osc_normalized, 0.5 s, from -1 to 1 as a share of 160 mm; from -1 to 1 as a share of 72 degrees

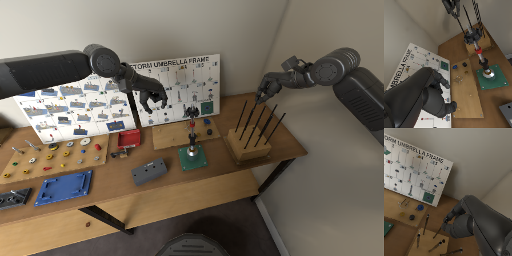R 566 -230 243, 1 31 -95, 98 17 7, 0, tips 15 38 125, 17 53 126, 6 44 67, -10 41 59, -21 40 54. L 537 139 222, 0 0 -100, -57 82 0, 20, tips 15 -22 124, 15 -71 125, 6 -44 75, -10 -41 66, -21 -39 59. Base. Head 1 44. Camera 111 1 592, 67 1 -74, 2 -100 0

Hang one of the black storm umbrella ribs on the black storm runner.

[0.031, 0.062, 0.374, 0.000, 0.000, 0.000, 1.00, 0.000, 0.000, 0.000, 0.000, 0.000, 0.000, 0.000, 0.000, 0.000, 0.000, 0.000, 0.000, 0.000, 0.000, 0.000, 0.000, 0.000, 0.000, 0.000, 0.000, 0.000, 0.58, 0.000, 0.000, 0.000, 0.000, 0.000, 0.000, 0.000, 0.000, 0.000, 0.000, 0.000, 0.000, 0.000, 0.000, 0.000, 0.000, 0.000, 0.000, 0.000, 0.000]
